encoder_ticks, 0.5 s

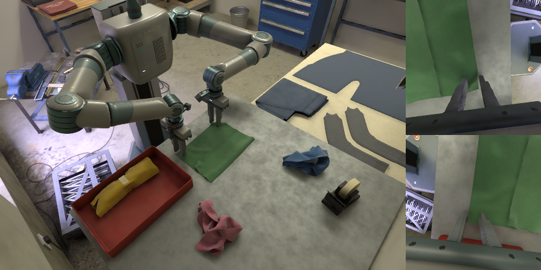R joints 103 41 -114 120 -89 72 -16, 515 -196 20, -1 0 -100, 100 5 -1, 32. L joints 83 23 -88 115 -97 92 5, 502 37 19, 0 0 -100, -100 -5 0, 31. Torso joints 657. Base. Camera 1126 -593 887, -51 45 -73, 70 71 -5
3222,2516,746,3414,1036,2863,1863,32,2989,2307,1047,3353,947,3096,2102,31,657,0,0,2048

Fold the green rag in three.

3217,2516,744,3413,1029,2860,1863,32,2985,2307,1044,3353,941,3093,2102,31,657,0,0,2048
